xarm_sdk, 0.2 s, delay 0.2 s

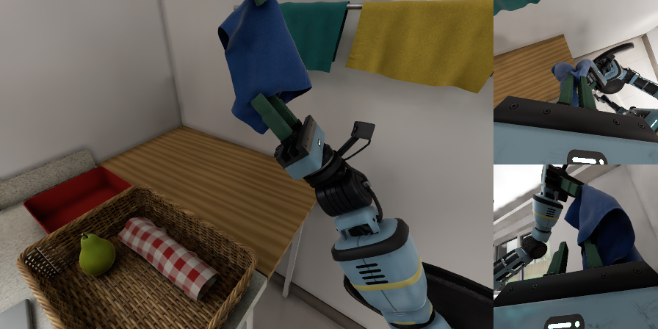R 502 46 1280, 12 70 70, 99 -17 0, 30. L 532 65 1413, 32 -43 -84, -83 -55 -4, 11. Base. Head 10 35. Camera 169 15 1392, 81 14 -57, 17 -99 0
right.set_servo_cartesian([501.8, 45.6, 1279.8, 0.0, -45.2, -99.7])
right.set_gripper_position(229)
left.set_servo_cartesian([532.0, 65.3, 1412.8, -177.4, -32.5, -58.0])
left.set_gripper_position(82)
base.move(0.0, 0.0, 0.0)
head.move(9.9, 35.0)

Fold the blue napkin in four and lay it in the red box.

right.set_servo_cartesian([502.7, 50.8, 1283.4, 0.0, -45.3, -99.7])
left.set_servo_cartesian([532.0, 65.4, 1412.8, -177.4, -32.5, -58.0])
left.set_gripper_position(48)
head.move(9.8, 34.8)
